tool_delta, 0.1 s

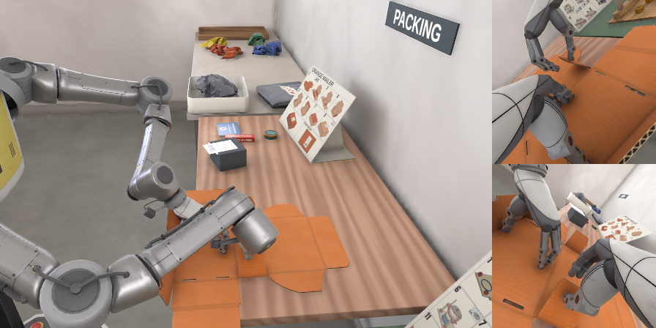R 10 694 748, 1 98 20, -1 -20 98, 33, tips 15 28 133, 24 74 134, 6 81 134, -11 80 131. L -116 740 804, 4 100 0, -99 4 15, 104, tips 9 12 132, 25 -113 135, 6 -112 135, -12 -113 132. Base. Camera 756, 0 51 86, 100 -1 0

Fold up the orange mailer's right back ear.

R501516520503502499504t498498501i501501501m500499501r500498500 L498502514495501501489t501494502m501499503r500501500 B500500500
